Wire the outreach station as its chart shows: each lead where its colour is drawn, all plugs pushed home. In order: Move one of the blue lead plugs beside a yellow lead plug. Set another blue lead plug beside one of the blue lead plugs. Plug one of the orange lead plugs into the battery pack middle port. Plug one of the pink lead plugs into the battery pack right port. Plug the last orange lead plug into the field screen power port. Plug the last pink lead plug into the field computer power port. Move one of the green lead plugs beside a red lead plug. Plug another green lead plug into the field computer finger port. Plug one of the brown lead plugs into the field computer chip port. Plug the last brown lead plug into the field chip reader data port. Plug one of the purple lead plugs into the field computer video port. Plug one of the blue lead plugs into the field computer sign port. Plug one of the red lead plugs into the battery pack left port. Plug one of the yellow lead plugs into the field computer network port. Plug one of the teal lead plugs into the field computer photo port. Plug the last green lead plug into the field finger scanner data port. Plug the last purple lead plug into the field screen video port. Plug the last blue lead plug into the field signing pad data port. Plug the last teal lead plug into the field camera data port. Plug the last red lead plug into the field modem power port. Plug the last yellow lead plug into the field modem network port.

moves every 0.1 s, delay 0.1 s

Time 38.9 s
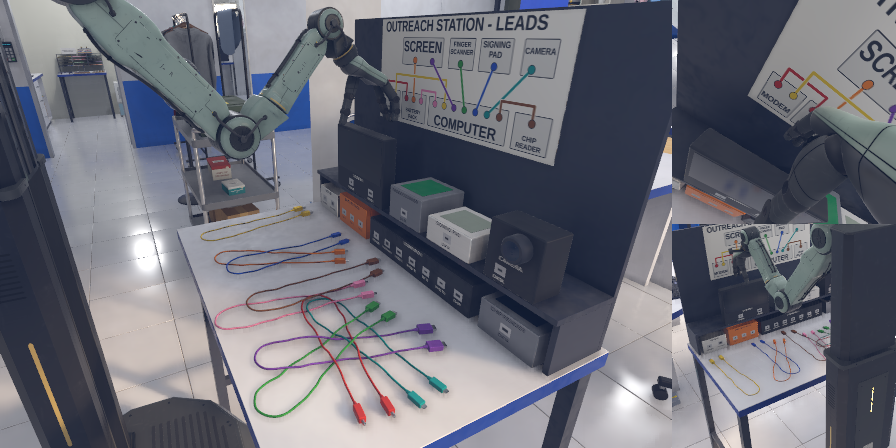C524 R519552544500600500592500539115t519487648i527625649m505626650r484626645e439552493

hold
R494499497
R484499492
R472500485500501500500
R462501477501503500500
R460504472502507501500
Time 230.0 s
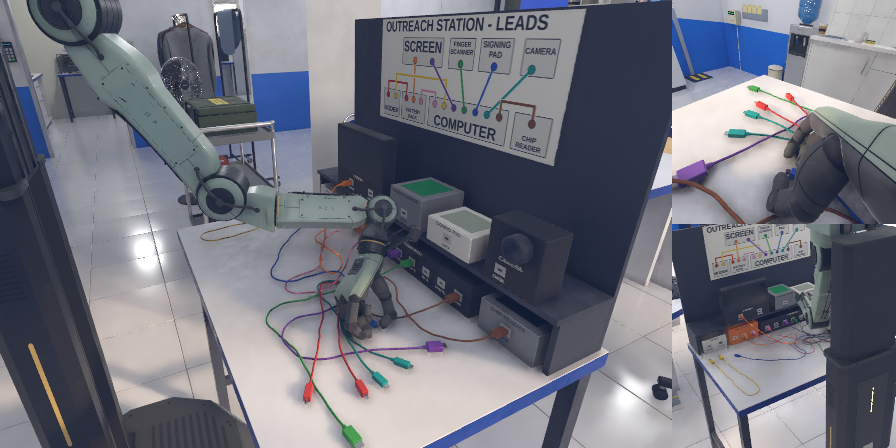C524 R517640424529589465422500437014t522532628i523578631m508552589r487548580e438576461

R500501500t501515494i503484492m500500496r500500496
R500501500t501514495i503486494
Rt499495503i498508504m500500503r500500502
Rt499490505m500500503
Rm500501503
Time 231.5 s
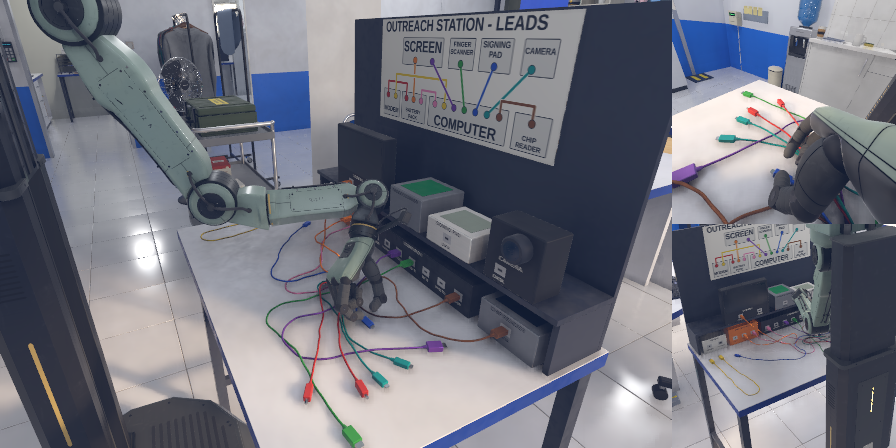C524 R512633431529589466423500436011t522535629i523577630m508553589r487549580e432579463

R486497517
R493499509
hold
R500500500
hold
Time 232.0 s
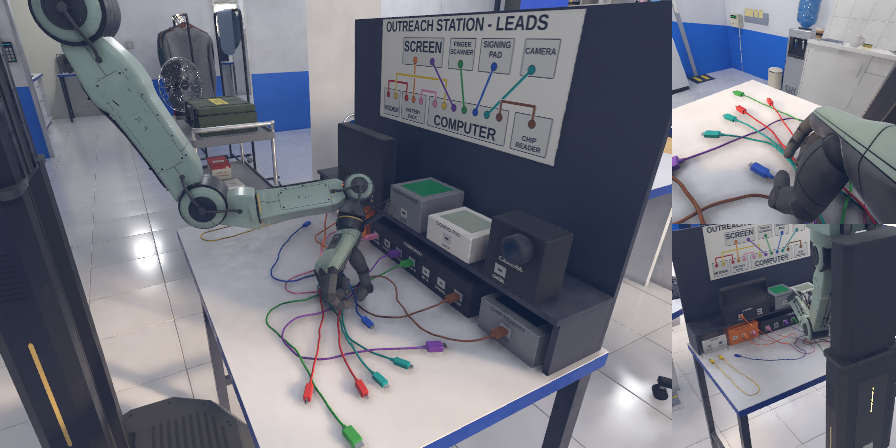C524 R507632437530589465424500435011t522535629i523577630m508553589r487549580e426582465

R500500499
R506503495501503499500
R512507491502506498500
R514512489503506498500
R513515489502506498500
R508515493501504498500
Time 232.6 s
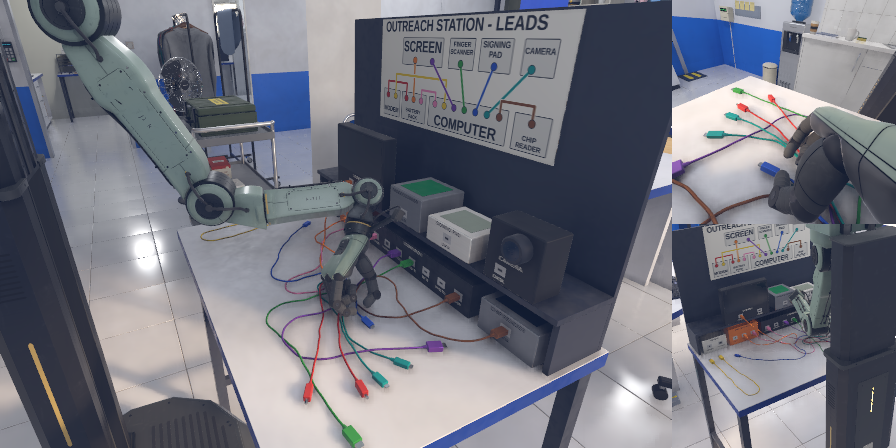C524 R511635434529589466420503440011t522535629i523577630m508553589r487549580e431579464

R503514498
R500509500
hold
hold
Rt500503500i500497501
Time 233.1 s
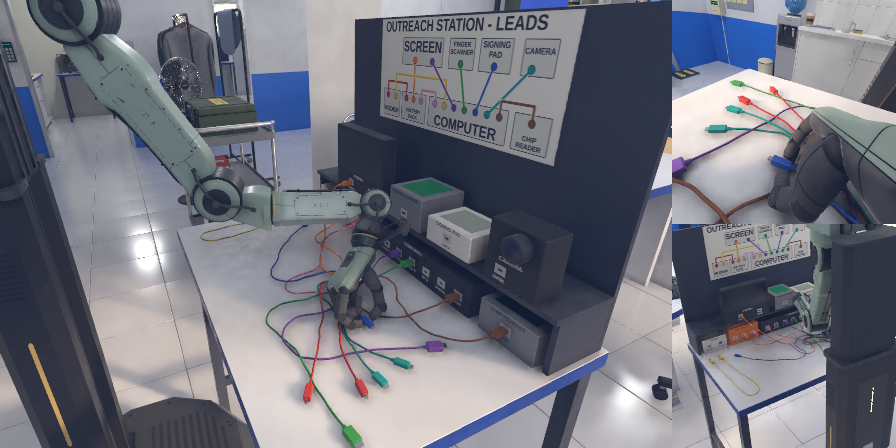C524 R513640432529589465418505443011t522535629i523577630m508553589r487548580e435577463

R500501500t500504500i500495501
hold
Rt500503500i501494500
Ri501494500
R500500501i501494500
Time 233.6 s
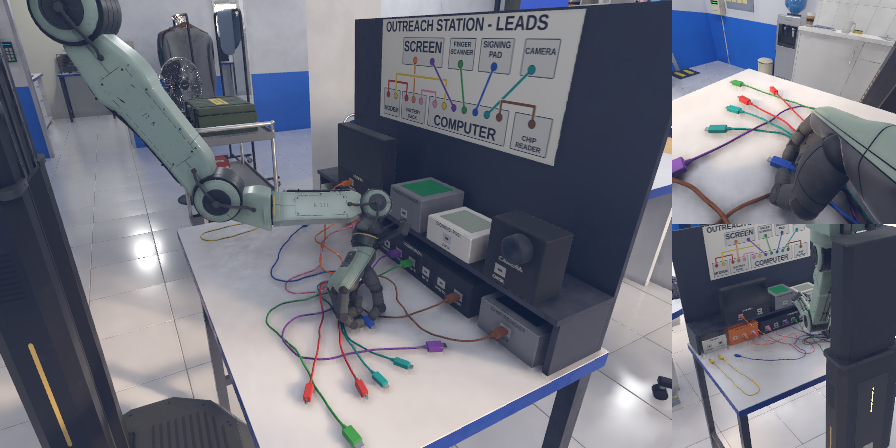C524 R513640432529589465418505443004t522539629i524572631m508553589r487548580e435577463

R499493501t501502498i501495498
R499485502t502513493i503486492m500500497r500500497
R498481503t503522488i504480486m500499496r500500496
R497482503t502517492i502484490
R498489502t502516493i501485491m500500496r500500497
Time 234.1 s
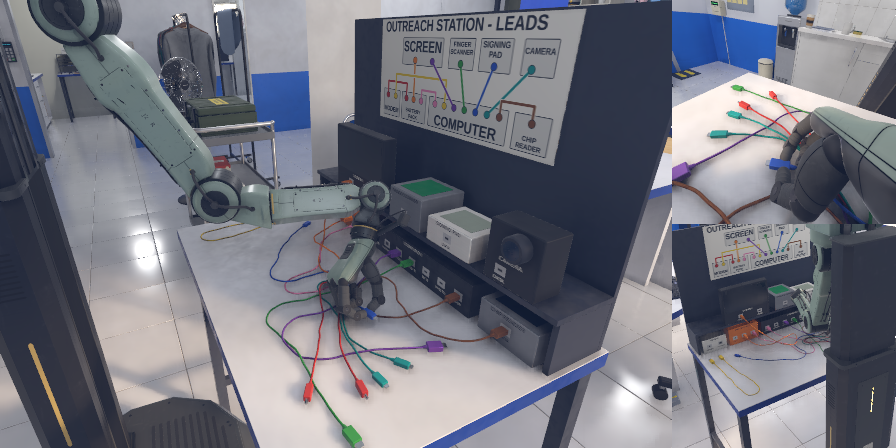C524 R513634433530589466418505443001t522540628i527567631m508553587r487549577e434578464

Rt503518491i502483489m500500496r500500497
Rt503517491i502483490m500500496r500500497
Rt502513494i501487493m500500496r500501497
Rt502511495i501489494m500500496r500501497
Rm500500496r500501497
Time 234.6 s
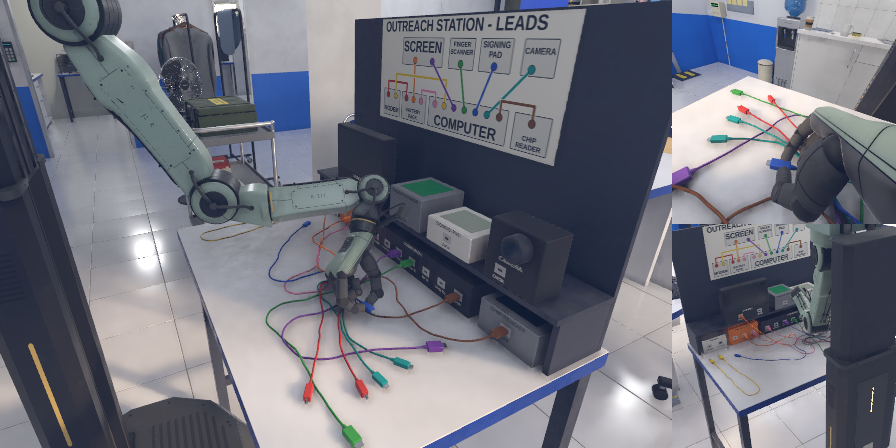C524 R512632433529589465418505443000t521540628i524567631m508552581r487549573e433578464

R501499500500499500500m500501497r500501497
R503499502500496500500
R505498505500492500500m500502498r500501498
R508496509500487500500
R510495512499483500500
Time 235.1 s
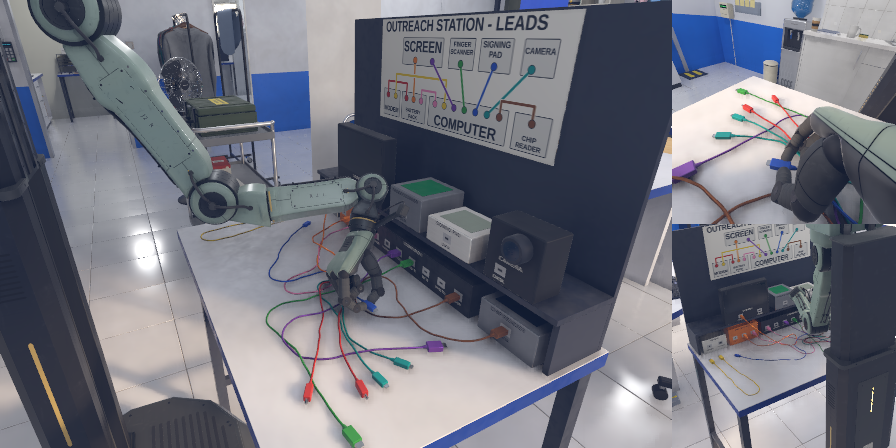C524 R514631435532589467422505438001t521540628i524567631m508554576r487551568e432579464

R511495512499482499500
R511495512500482499500t502512495i503488493r500501500
R511495512499482500500t502511495
R512495512499481499500i502489493
R512495512500481499500
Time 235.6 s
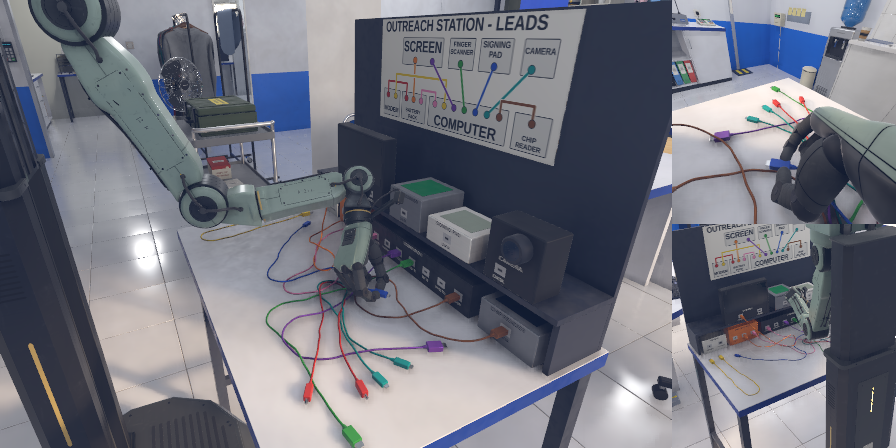C524 R520628442541589479447504415001t521540628i527567631m508555575r487552568e426582466

R511496512500482499500t502513494i500487492
R510498512499482499500r500500499
R509500511499481499500
R509502510500481499500t502515493i503485491
R509503510500481499500t503518491i504483489
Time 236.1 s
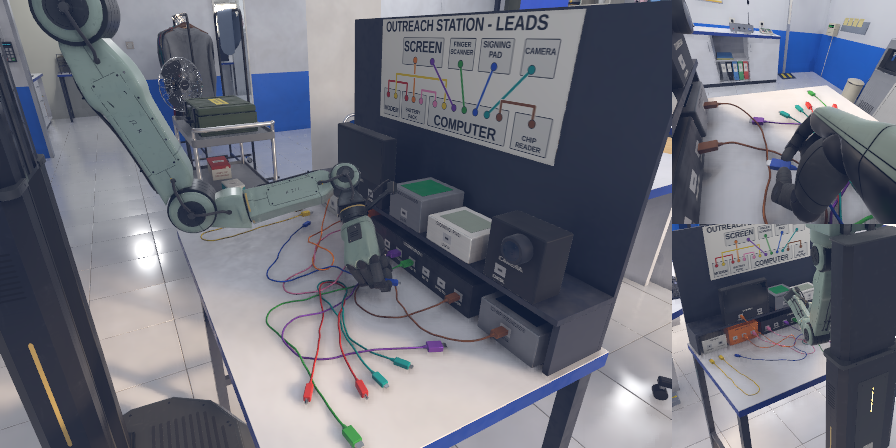C524 R527627449546588494481503402002t521540628i524567631m508555575r487552567e419584465

R509503510500482499500t503520489i504481487
R508503510500482499500t504522488i504479486
R509503510500481499500t504523487i505478485
R509503510500482499500
R510504509500484498500
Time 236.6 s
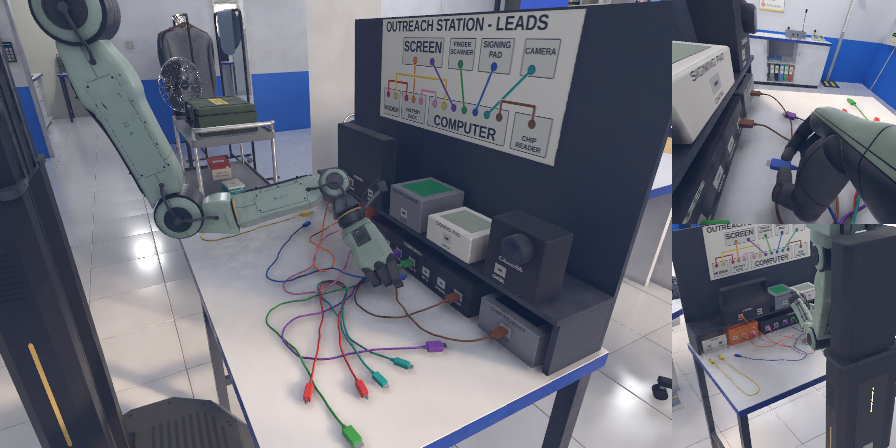C524 R532628456546588510517503401001t521541628i525567631m508555575r487552567e412586463

R512504509501487499500
R515506510501492500500
R518506510500497499500
R512504507500499499500t504520489i505480486
Rt504523487i505478484
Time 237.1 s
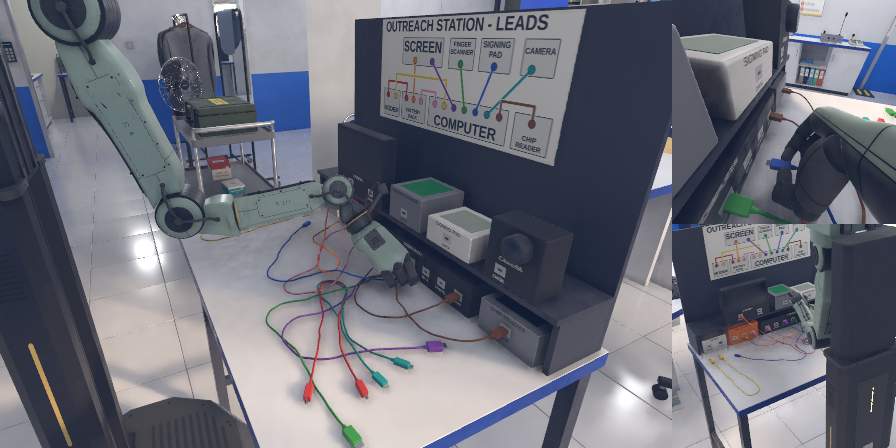C524 R540631461544588520536503407001t521541628i525567631m508555575r487552567e415586463

Rt504521489i505479486
Rt503517491i504483489m500500499
Rt503513494i503486492m500500498r499501499
R501500501t502510495i502489493m500500499
R505500502502498497500
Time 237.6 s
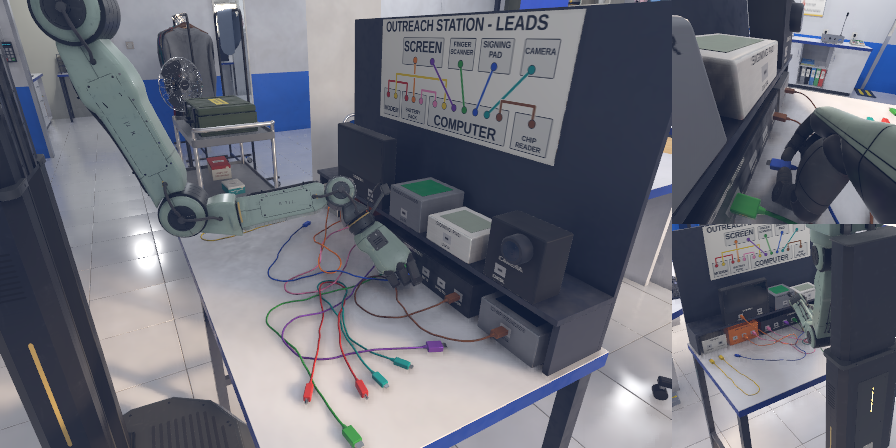C524 R540631462544587520536503407001t521541628i524567631m508555574r486552567e416586463

R509500504503496493500m500500501r500499501
R509501504t502512495i502488493
R508500504m500500501
R507499503t502511495
R504500502t502511496i502489494
